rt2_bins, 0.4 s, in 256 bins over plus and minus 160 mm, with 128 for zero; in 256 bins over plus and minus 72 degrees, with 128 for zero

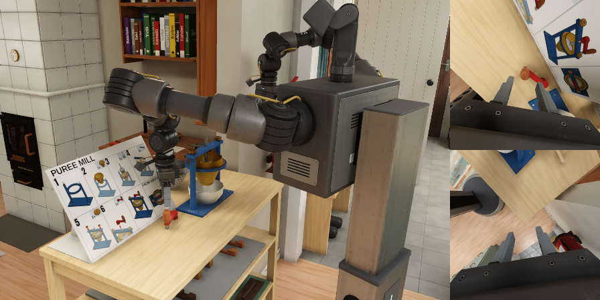R 509 -250 315, 0 0 -100, 98 -17 0, 44. L 484 289 111, 0 0 -100, 88 -48 0, 46. Base. Camera -493 978 680, 68 -67 -32, -70 -72 1

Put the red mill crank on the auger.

0 127 127 128 128 128 128 153 128 128 126 128 128 128 148 128 128 128
